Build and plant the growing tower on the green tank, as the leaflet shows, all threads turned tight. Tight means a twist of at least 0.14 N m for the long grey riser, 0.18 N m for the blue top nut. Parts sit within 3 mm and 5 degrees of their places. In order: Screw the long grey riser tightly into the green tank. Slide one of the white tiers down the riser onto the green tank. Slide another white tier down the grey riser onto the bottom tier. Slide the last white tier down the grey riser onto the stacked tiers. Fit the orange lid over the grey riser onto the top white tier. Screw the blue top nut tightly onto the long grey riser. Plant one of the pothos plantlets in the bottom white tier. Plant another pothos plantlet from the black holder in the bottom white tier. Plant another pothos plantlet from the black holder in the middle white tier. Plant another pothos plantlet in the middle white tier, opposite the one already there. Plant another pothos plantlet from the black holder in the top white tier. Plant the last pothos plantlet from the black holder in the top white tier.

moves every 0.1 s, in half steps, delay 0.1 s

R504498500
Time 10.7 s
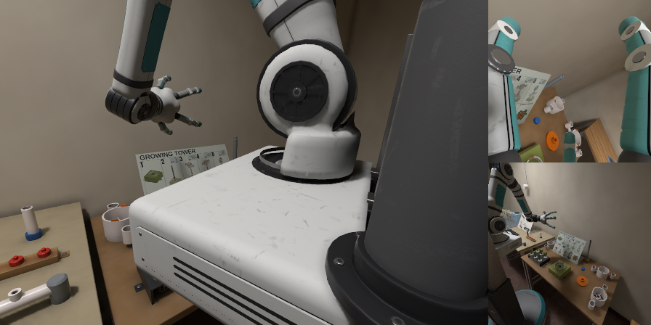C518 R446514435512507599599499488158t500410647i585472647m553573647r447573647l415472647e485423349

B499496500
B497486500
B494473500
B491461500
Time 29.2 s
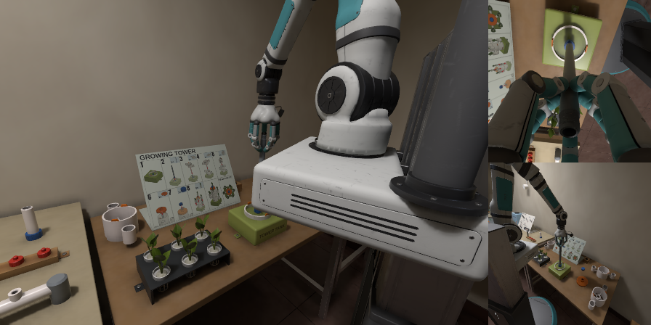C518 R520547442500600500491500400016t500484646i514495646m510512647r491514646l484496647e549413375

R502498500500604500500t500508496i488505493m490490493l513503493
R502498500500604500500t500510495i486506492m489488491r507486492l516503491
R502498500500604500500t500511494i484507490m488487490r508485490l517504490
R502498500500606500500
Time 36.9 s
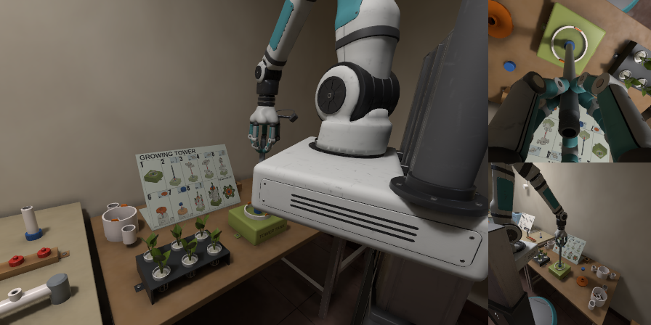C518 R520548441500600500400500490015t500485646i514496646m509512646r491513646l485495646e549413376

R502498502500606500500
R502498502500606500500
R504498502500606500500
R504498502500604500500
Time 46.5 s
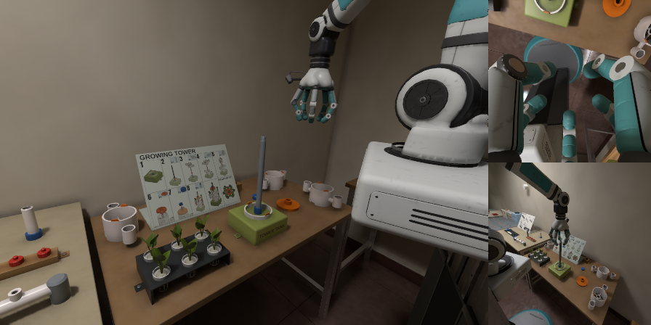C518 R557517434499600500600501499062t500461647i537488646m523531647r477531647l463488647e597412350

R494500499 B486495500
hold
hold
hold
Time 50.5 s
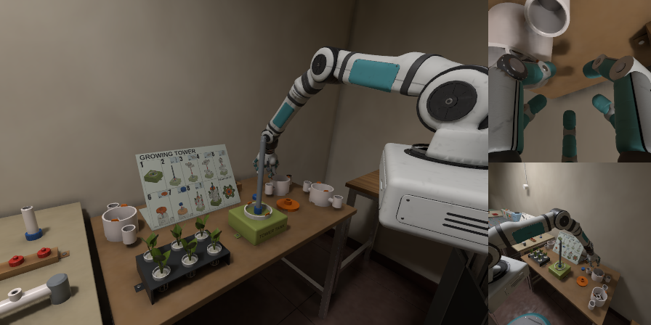C518 R534600530500588547442462572062t500461647i537488646m523531647r477531647l463488647e566478430

hold
R506492485
R509488469
R516482445500502498500
R520482428500504498500
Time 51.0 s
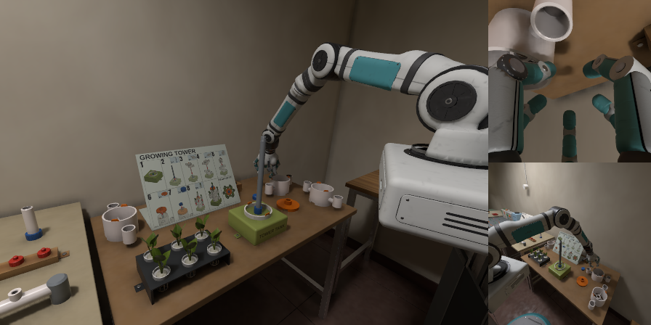C518 R535599527501588547442462572062t500461647i537488646m523531647r477531647l463488647e566475429

R517486431502504502500
R516496447
R509508471
R503518490
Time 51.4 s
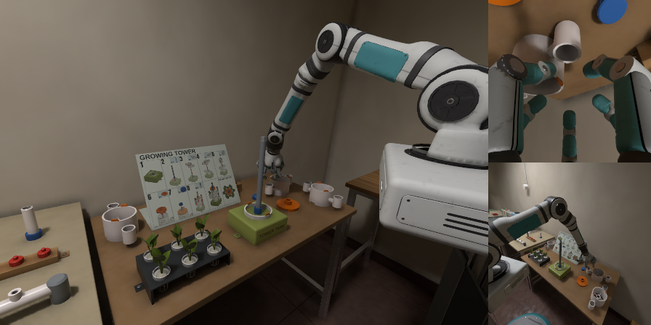C518 R538597514501588548444461573062t500461647i537488646m523531647r477531647l463488647e567464425

R500514498498500502500
hold
R502498498500500500500
hold
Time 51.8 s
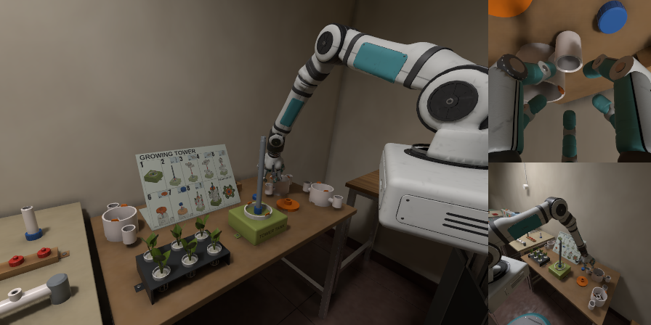C518 R538599513500588547444461573062t500461647i537488646m523531647r477531647l463488647e567465426

hold
R502510498
R502526496
R502542496
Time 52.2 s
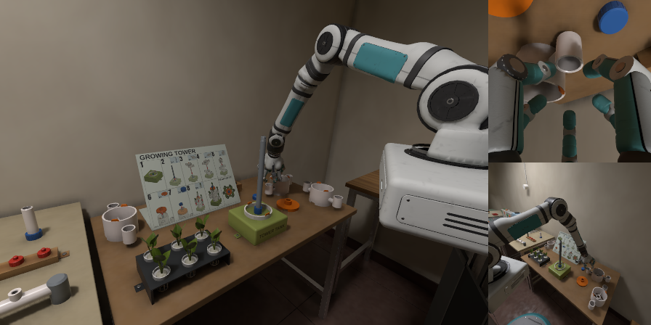C518 R538600513501588547444462573062t500461647i537488646m523531647r477531647l463488647e566466426

R500552498t500502500i499500500m499499500r501499500l502501500
R500550498t500505500i496501500m497496500r503496500l505502500
R500538498t500509500i492502500m495493500r505493500l508503500
R502526498t500510500i490503500m493491500r507491500l510503500
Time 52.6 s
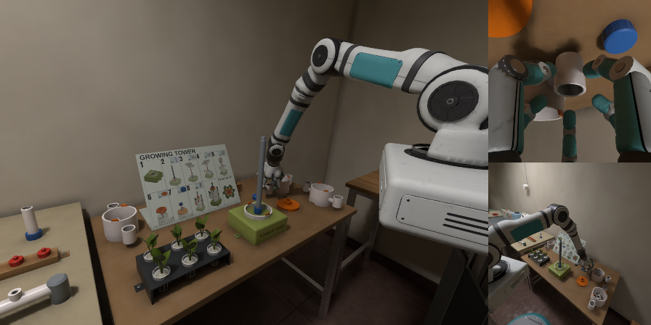C518 R538611513501588547444462573059t500463647i536488646m522530647r478530647l465489647e565474429

R502516498t500511500i489504500m493491500r507491500l511503500
R500508498t500511500i489504500m493490500r504495500l511503500
Rt500501499i496501499m498497499r502497498l504501499
Rt500506496i491502495m494491494r508489493l507503495
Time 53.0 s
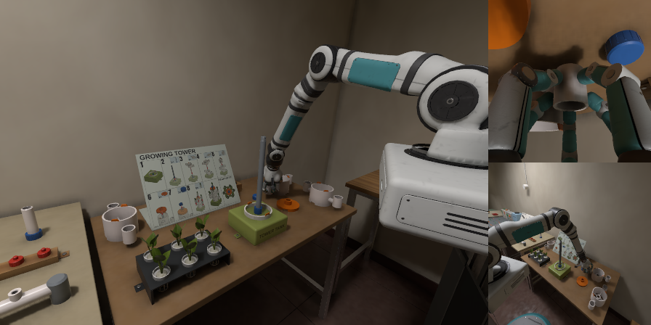C518 R539615513501588547444462573041t500473647i527491647m516523647r482524648l474492647e565477429

Rt500513492i483505489m488483488r514481488l516505490
Rt500517491i478507487m485480486r517478486l521507488
R502492498l520507489
R502482498r516480487l519507489
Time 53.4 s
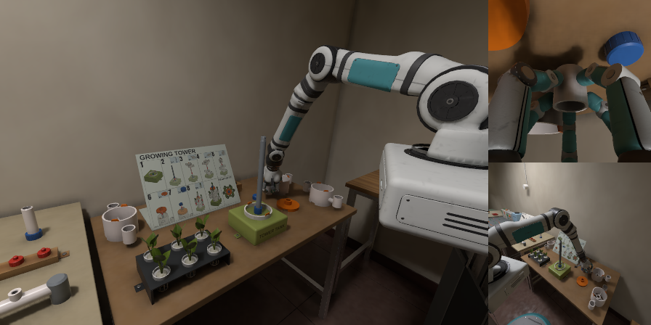C518 R538616513501588547444462573038t500474646i525492646m516521646r483523646l476492646e565478430

R500462498
R496442498i478505488m487481488r517482487l519508489
R481420486502502498500
R467404470
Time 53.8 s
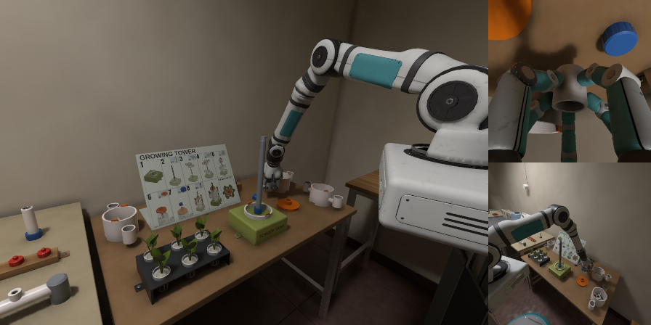C518 R538609513500588547444461574037t500474646i526493646m515521646r482522646l477491646e565472428

R456400459500502498500
R453404453500504498500
R451406449500506498500
R451406449
